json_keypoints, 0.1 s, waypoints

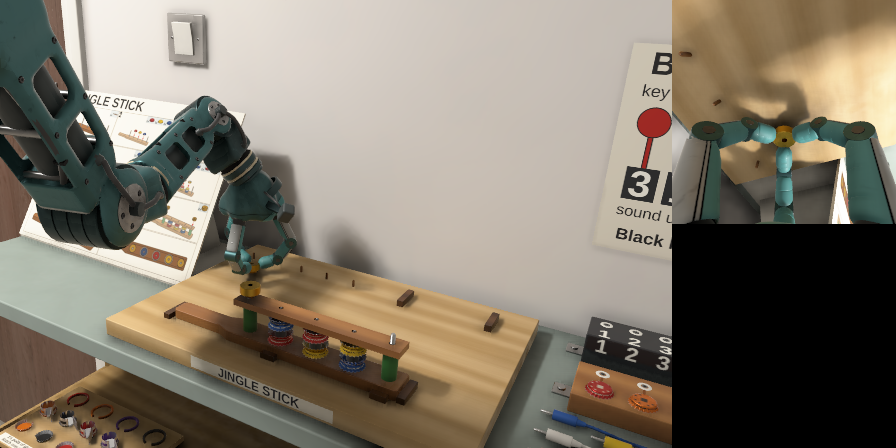R 549 74 34, 0 0 -100, -66 76 0, 20, tips 0 -19 136, 17 10 136, -15 8 136. Base. Camera -133 -460 414, 82 46 -33, 50 -86 5
{"arm": {"points": [548.7, 74.1, 154.3, 562.3, 59.1, 34.3, 536.0, 89.5, 34.2], "thumb": [0.0, -19.1, 135.9], "index": [16.7, 9.6, 136.1], "middle": [-14.5, 8.4, 135.6]}, "base": [0.0, 0.0, 0.000]}

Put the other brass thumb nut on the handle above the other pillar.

{"arm": {"points": [548.5, 74.5, 171.9, 557.8, 64.3, 52.0, 540.6, 84.4, 51.9], "thumb": [0.0, -16.9, 134.1], "index": [11.2, 6.4, 132.7], "middle": [-9.9, 6.2, 133.0]}}
